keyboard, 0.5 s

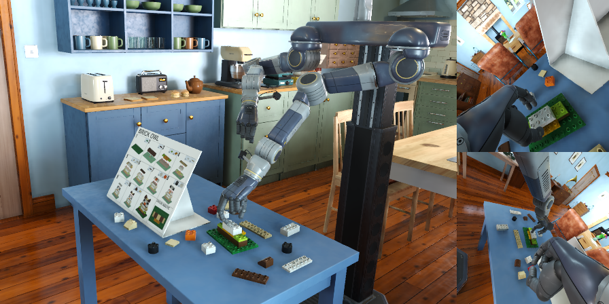R 97 400 1494, 0 100 0, -10 0 -99, 0, tips 17 38 106, 19 56 108, 7 43 74, -10 40 66, -21 39 59. L 31 562 1199, 0 100 -1, 84 1 54, 43, tips 15 -17 124, 23 -75 125, 6 -76 125, -10 -41 62, -22 -40 56. Base. Camera 641, 1 28 96, 100 -3 0

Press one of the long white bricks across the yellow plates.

L> s1 x19 thumb 0 -11 0 index 0 10 0 middle 0 10 0 ring 0 0 3 little 1 0 2
